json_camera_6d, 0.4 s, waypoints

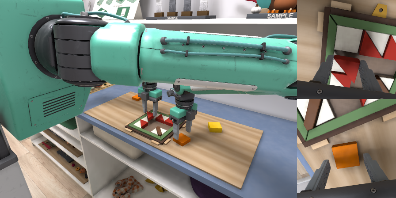R 138 137 746, 2 91 41, 77 -27 58, 65. L 8 63 896, 2 91 41, 78 24 -58, 49. Base. Camera 484, -2 -91 -41
{"right": {"position": [0.138, 0.137, 0.746], "rotation": [-0.639, -0.300, 0.709, 0.769, -0.273, 0.577], "gripper": 0.065}, "left": {"position": [0.008, 0.063, 0.896], "rotation": [0.626, -0.332, 0.706, 0.779, 0.244, -0.577], "gripper": 0.049}, "base": [0.000, 0.000, 0.000]}

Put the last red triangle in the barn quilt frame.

{"right": {"position": [0.138, 0.136, 0.747], "rotation": [-0.637, -0.300, 0.710, 0.770, -0.273, 0.576], "gripper": 0.065}, "left": {"position": [0.008, 0.064, 0.896], "rotation": [0.623, -0.330, 0.709, 0.782, 0.243, -0.574], "gripper": 0.041}, "base": [0.000, 0.000, 0.000]}
